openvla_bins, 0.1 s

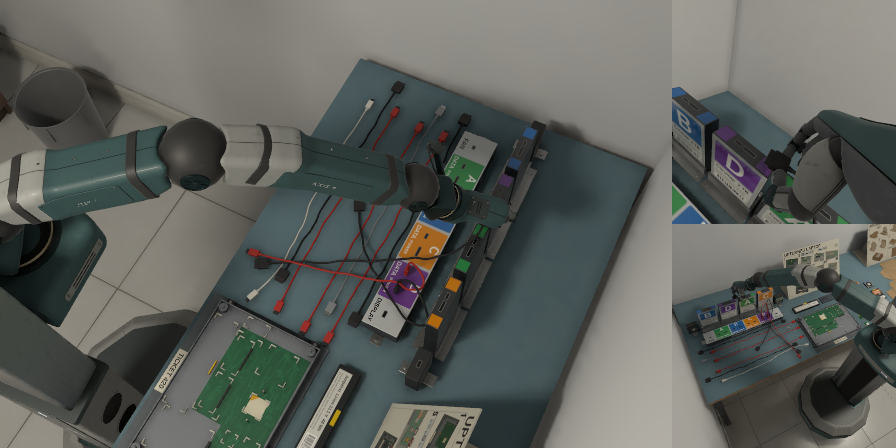R 273 -16 1399, 17 14 98, 95 25 -20, 9, tips 17 30 107, 18 63 108, 6 45 63. Base. Camera 1431, -7 -44 -89

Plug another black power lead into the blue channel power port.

129 130 133 128 129 128 0 128 128 128 128 128 128 128 128 128 128 128 128
